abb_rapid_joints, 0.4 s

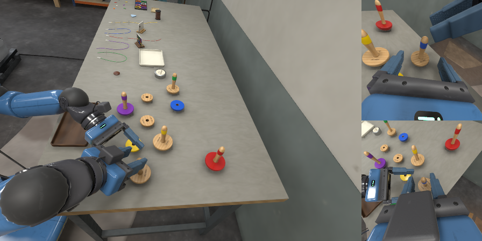R joints -13 25 100 35 -85 -37, 623 42 135, 39 68 -61, 87 -50 0, 42. L joints -6 -1 114 29 -52 151, 593 81 70, 80 -46 -39, -50 -87 0, 88. Torso joints 582. Camera 705 -186 558, 4 67 -74, 99 9 14
T_ROB_R: MoveAbsJ [-13.0,25.2,100.4,35.4,-85.4,-36.6], vmax, fine, tool0;
T_ROB_R: g_MoveTo 42.2;
T_ROB_L: MoveAbsJ [-5.5,-1.0,114.3,28.9,-52.0,151.1], vmax, fine, tool0;
T_ROB_L: g_MoveTo 88.5;
Set_torso [581.9];

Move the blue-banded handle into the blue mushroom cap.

T_ROB_R: MoveAbsJ [-14.3,24.3,95.1,35.0,-79.6,-39.2], vmax, fine, tool0;
T_ROB_L: MoveAbsJ [-8.1,3.3,103.5,29.0,-45.2,149.7], vmax, fine, tool0;
